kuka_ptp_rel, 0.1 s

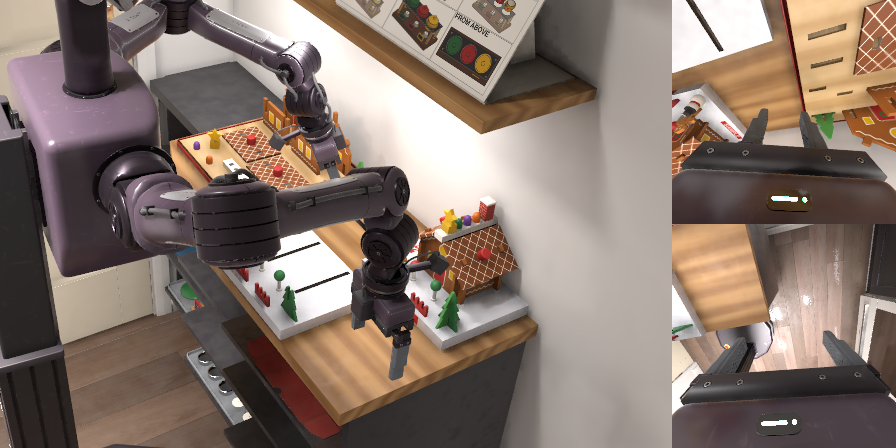R joints -1 120 -4 122 -68 22 126, 363 -400 191, 0 0 -100, 0 -100 0, 110. L joints 96 39 -104 97 -64 -10 131, 573 142 111, 33 -9 -94, 26 97 0, 45. Torso joints 770. Base. Camera -205 -1249 1169, 40 70 -59, 89 -45 6

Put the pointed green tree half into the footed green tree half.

L: PTP_REL {A1 -0.29, A2 -0.72, A3 0.28, A4 -3.00, A5 -0.75, A6 -0.04, A7 1.87}
